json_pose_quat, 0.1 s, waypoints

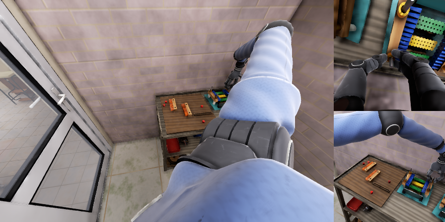R 326 -1199 111, 1 2 -100, 44 90 2, 8, tips 0 -16 176, 15 14 178, -15 15 178. Base. Head -46 44. Camera 110 -72 735, 49 -51 -71, -72 -69 0
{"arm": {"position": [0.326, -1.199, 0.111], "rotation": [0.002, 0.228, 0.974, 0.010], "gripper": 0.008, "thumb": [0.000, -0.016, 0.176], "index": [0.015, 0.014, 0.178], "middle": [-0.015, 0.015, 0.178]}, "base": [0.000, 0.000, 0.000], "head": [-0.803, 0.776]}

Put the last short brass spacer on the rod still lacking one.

{"arm": {"position": [0.326, -1.199, 0.107], "rotation": [0.000, 0.224, 0.975, 0.004], "gripper": 0.000, "thumb": [0.000, -0.008, 0.173], "index": [0.015, 0.008, 0.176], "middle": [-0.015, 0.009, 0.176]}, "head": [-0.797, 0.774]}
